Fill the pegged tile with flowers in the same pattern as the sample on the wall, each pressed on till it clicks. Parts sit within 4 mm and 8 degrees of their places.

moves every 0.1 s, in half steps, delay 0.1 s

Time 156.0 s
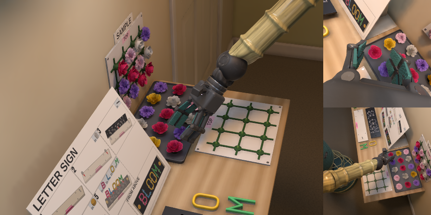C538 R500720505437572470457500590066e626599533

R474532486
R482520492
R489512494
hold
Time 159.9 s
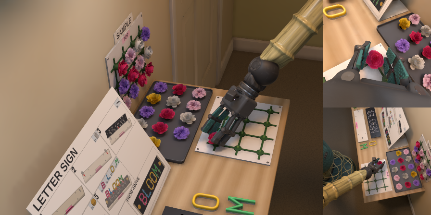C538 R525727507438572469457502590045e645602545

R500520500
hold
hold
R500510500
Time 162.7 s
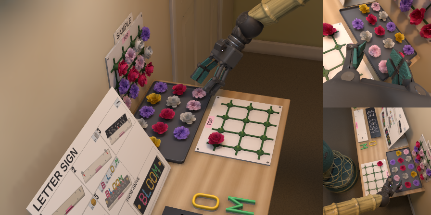C538 R521716556437571469456500590066e651602547

hold
hold
R492512494
R484524488
R471536483
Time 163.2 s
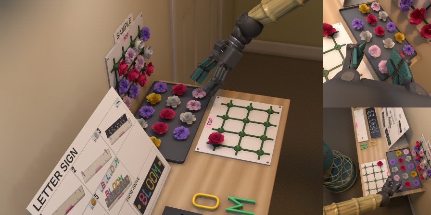C538 R520716555437571470456500590066e650603547

R464540481
R466538482
R471532485
R479520489
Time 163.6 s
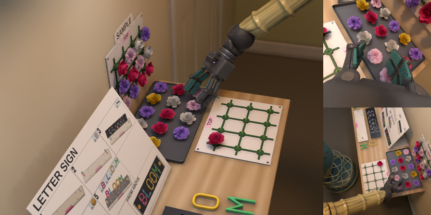C538 R514725552437572469456500590066e642608549

R489514494
R495504497
R499500499
hold
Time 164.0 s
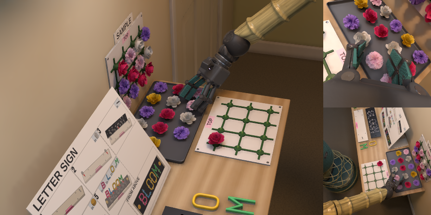C538 R511728550437571469456500590066e639611550

R501500499500500500468
hold
hold
hold
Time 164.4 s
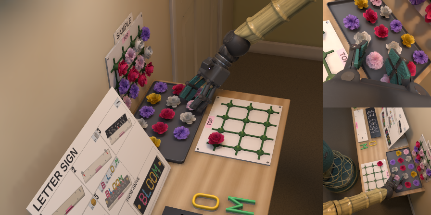C538 R511728550437571469456500590049e639611550

hold
hold
R504488502
R510470505
R520448501
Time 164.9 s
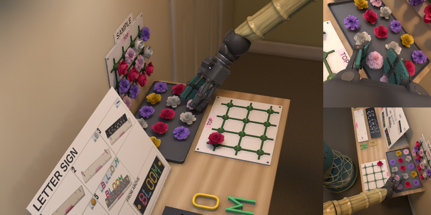C538 R511727551437571469456500590049e640610550

R530434495
R540440470
R545464433
R547486408
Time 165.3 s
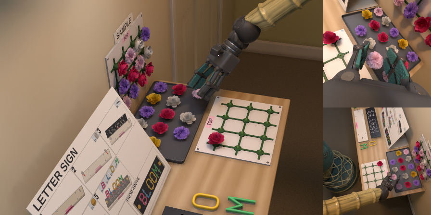C538 R519714546437571470457500590049e647601545

R546496398
R541506408
R533520428
R521532455
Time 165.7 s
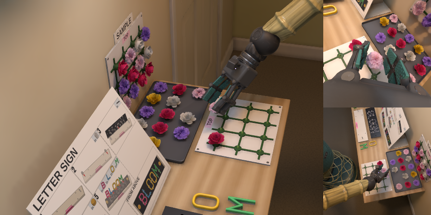C538 R528714526437571470457499590049e655594541

R508534479
R502526493
R500514500
R500506500
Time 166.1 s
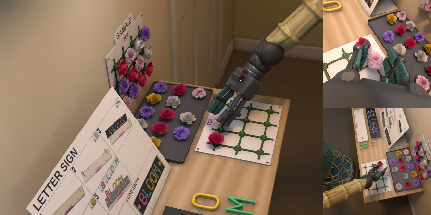C538 R530721522437571469456500590049e656598544

hold
hold
hold
R499512499501500499500
R499524499503500497500
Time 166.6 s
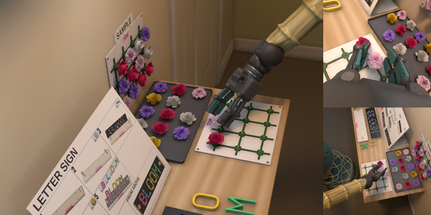C538 R530721522437571469456500590049e655598545

R500526500
R501522499
R500518500
R500518500
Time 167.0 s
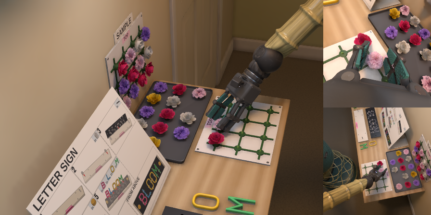C538 R530726522438572470456499590049e653601547

R500518500
R500522500
R497520500500500497500
hold
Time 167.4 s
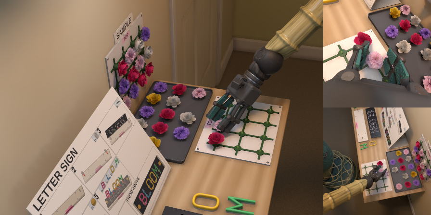C538 R530727522437572470456499590049e653602548

hold
R500510500
R500500500499500499517
R500498500
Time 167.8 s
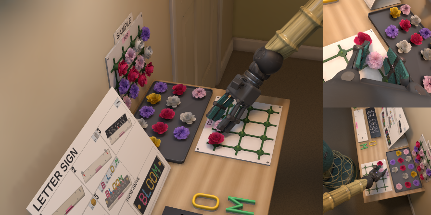C538 R530727522438572470456499590049e653602547

hold
hold
R499496499
R499478499
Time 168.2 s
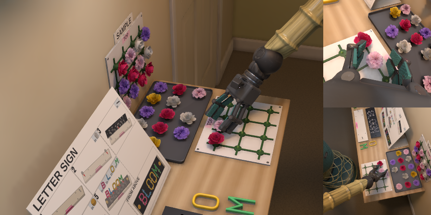C538 R530727522438572470456500590066e653601547

R496458498e509470474
R476444500e494464463
R453446501e472466456
R433468503e448482466
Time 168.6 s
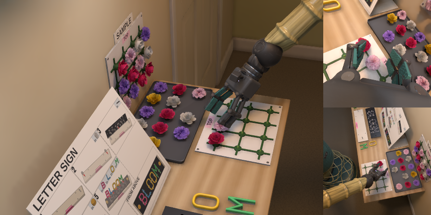C538 R528719522438572470456500590066e653596542

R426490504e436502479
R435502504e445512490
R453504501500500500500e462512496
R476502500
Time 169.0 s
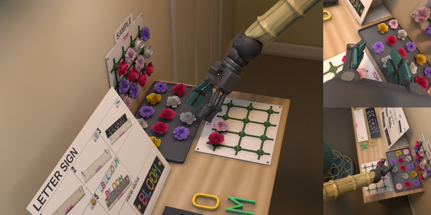C538 R513715523438573470456500590066e641594536

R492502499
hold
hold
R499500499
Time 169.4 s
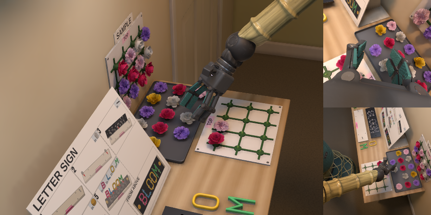C538 R510715523438573470456500590066e638595535

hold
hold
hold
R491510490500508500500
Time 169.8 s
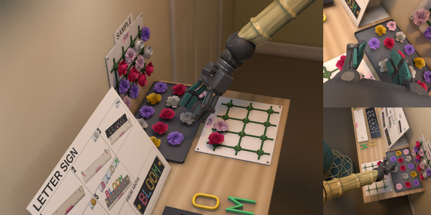C538 R510715522438573470456500590066e638595536

R477522477500518500500
R464536468500524500500
R457542466500524500500
R459544478
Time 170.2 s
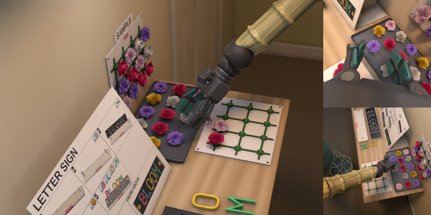C538 R505720518435573477466500594066e632597535

R464538486500504500500
R475526493
R485516495
R493506498
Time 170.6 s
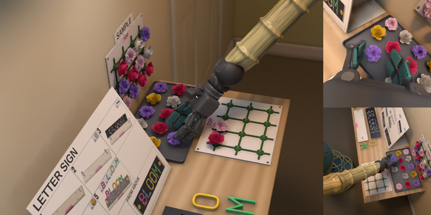C538 R497728515434573481472500596066e623603535

hold
hold
R501500499500500500468
hold
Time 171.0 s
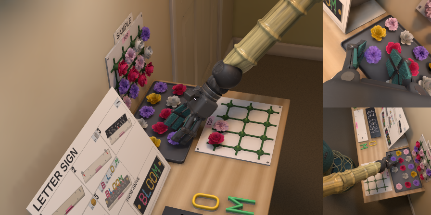C538 R497729515434573481472500596066e622604536

hold
hold
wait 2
R503490500
R510472502
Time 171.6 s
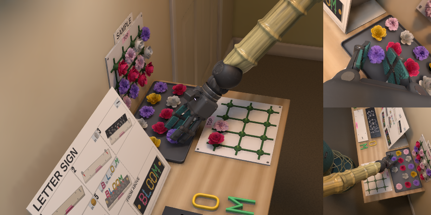C538 R497729514434573481472500596046e622604536

R521452503
R534438502
R553442493500496500500
R575460479501490499500
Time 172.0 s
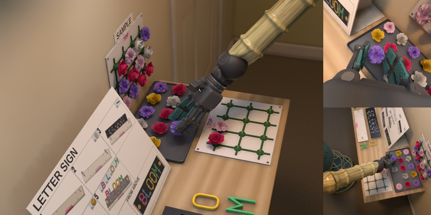C538 R501720515434573481472500596046e628596531

R590480469500486500500
R594494462500486500500
R596500461499486499500
R597502459499486499500
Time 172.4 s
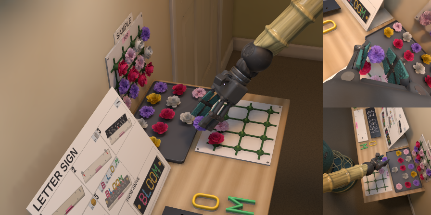C538 R519714509435572476465499594046e645590533

R587510463499488499500
R568524472500492500500
R541534483501494499500
R516534491
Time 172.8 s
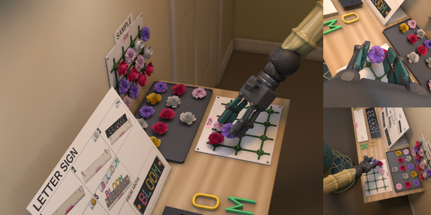C538 R538716502437572471458499591046e659591538

R503524497
R500514500
R500506500
hold
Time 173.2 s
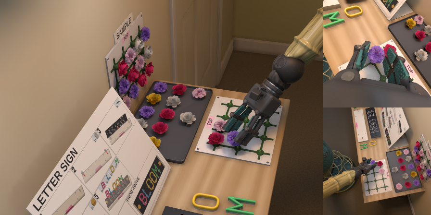C538 R540722501438573470456499590046e658595542

R499500499
hold
hold
R500480500
R494460500
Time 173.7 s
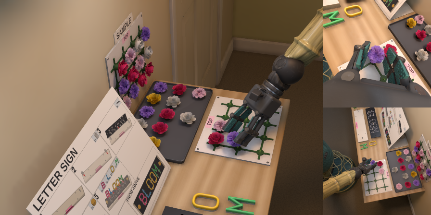C538 R540722501438573470456499590046e658595542

R470452502499500499500
R443460508497500497500
R417478515495500494500e432484459
R401492518493500493500e411500466
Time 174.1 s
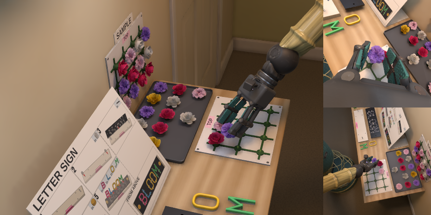C538 R534713502439573469456501590046e655587533

R395500520493500493500
R395502518493502493500
R397506516493502493500
R404516515493500493500
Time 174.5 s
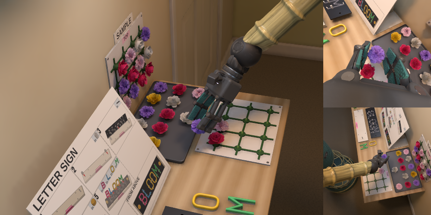C538 R511712506444576465456509590046e634588524

R436538512496500496500
R470556508499502499500
R493550504
R499534501
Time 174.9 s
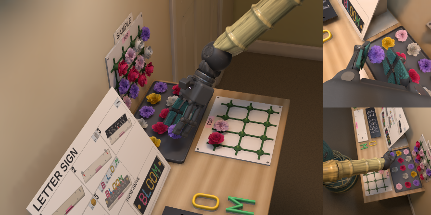C538 R497720508448577463457514589046e617596522

R501516499
hold
hold
R500500500
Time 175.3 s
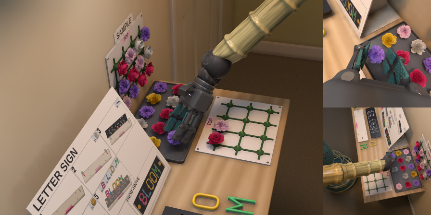C538 R497725508447577463457514589046e616599525

hold
R500504500
R500508500
R500508500
R500506500
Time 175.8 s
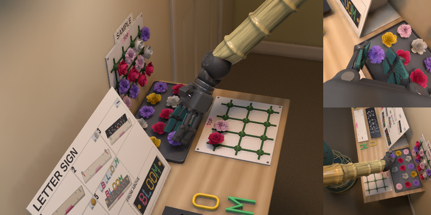C538 R497726509447577463457514589046e616599525

R500506500
R499506499
R500506497
R501506499
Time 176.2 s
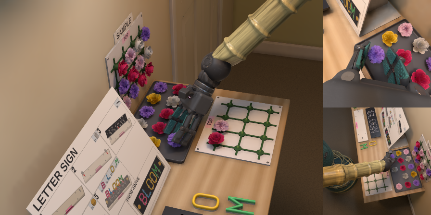C538 R497727509447577463457514589046e615600526

R500506500
R500506500
R500506500
R500506500
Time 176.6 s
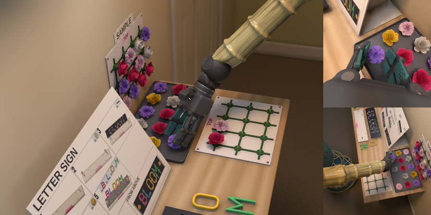C538 R497729509447577463457514589046e615601527

R500508500
R500508500
R500500500
hold
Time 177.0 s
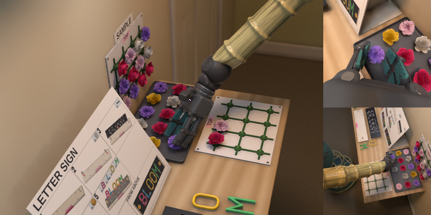C538 R497729509447576463457514589046e615602528

hold
hold
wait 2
R501498499
R501498499500500500519
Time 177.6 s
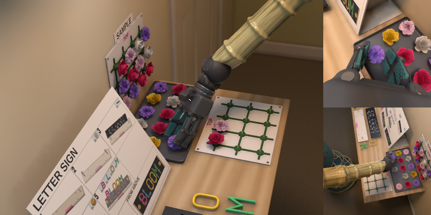C538 R497729509447577463457514589046e615602527

hold
hold
hold
R499496499
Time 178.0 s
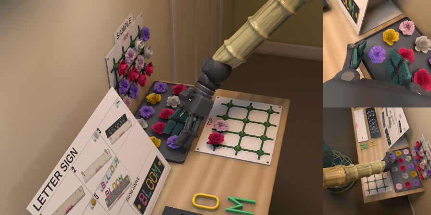C538 R497729509447577463457514589066e615602527

R499484499
R500468500
R504450502505500506500
R508442503509500513500
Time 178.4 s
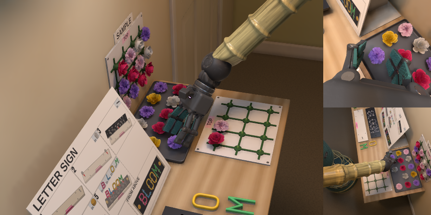C538 R497726509447577463457514589066e616599525

R524450509509500513500
R537468515509500510500
R537486515508500509500
R529500512504498507500
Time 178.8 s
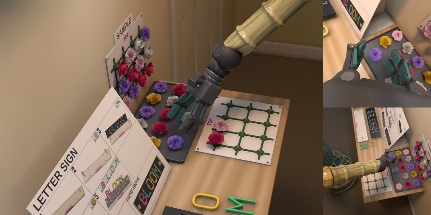C538 R501716511440574469457503590066e627594527

R514506507
R500506500500500500500
hold
hold
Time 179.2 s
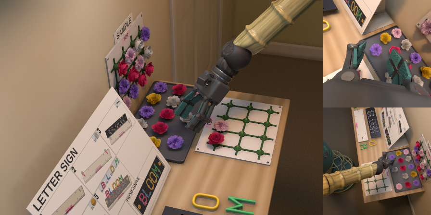C538 R505716512438572469456500590065e632595532

hold
R490510495
R479524489
R470538484
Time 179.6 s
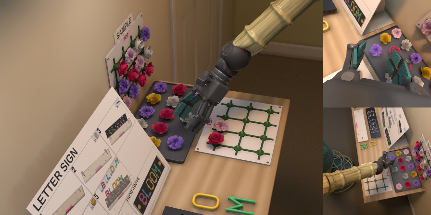C538 R504717512438573470456500590065e631595532

R463542482
R466540482
R471532485
R481520490
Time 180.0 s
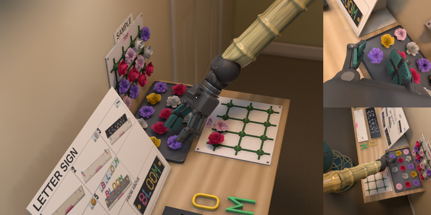C538 R497726508439573470456501590066e622602533

R489514494
hold
hold
hold
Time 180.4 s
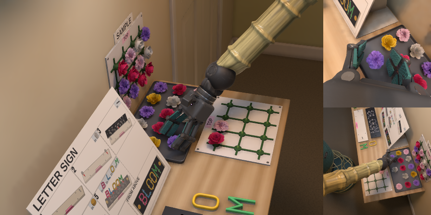C538 R494729507438573470456500590066e618605534

R499500499500500500469
R499500499
hold
hold
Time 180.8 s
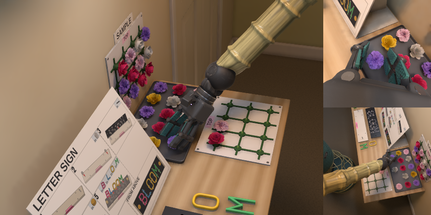C538 R494729507438573470456500590049e618605534

R504490502
R510472505
R522452507
R534436508
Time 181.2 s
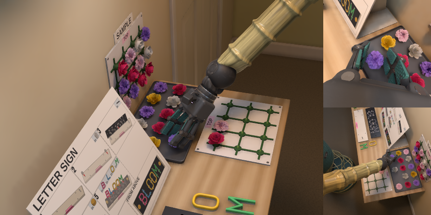C538 R495726507438573470456500590048e620603533

R554440503
R578462492
R596482485
R603494481
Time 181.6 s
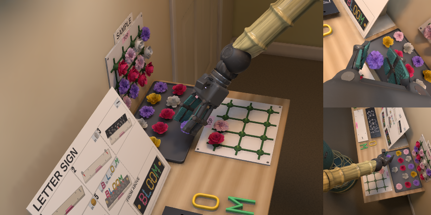C538 R507715507438573470457500590048e633593530

R603500478
R603502478
R592510480
R572522485
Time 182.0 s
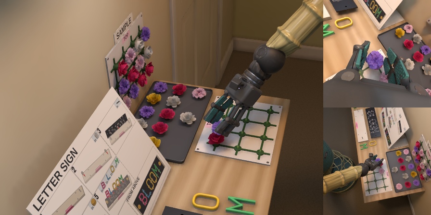C538 R529714503438572470457500590048e652590535

R545532490
R520534496
R504526499
R500514500
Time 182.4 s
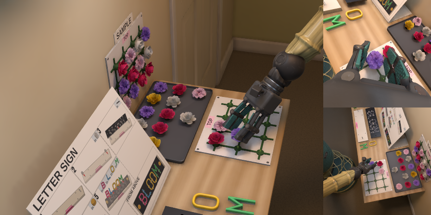C538 R540720501438573470456501590048e659594541

R499506499
hold
hold
R500500500
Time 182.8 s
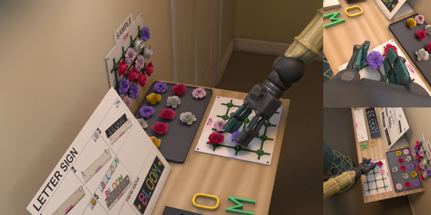C538 R540722501438573470456500590048e658595543

hold
hold
R499512499
R499522499
R500524500
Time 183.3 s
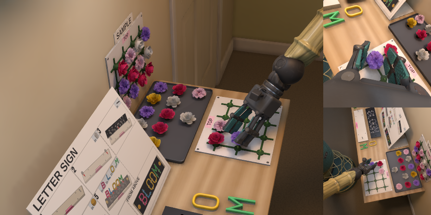C538 R540723501438573470456500590048e658596544

R500522500
R500518500
R500518500
R500518500
